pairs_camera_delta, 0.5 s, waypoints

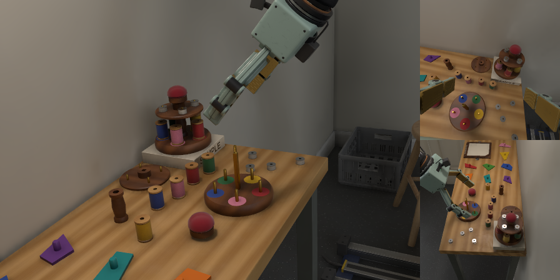R 43 -75 950, -50 63 59, 46 -39 80, 174. Camera 487, -9 -91 -39

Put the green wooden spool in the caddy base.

position x=-40 y=+56 z=+67 rotation rx=-0.3 ry=-0.6 rz=+0.3 grip=-78
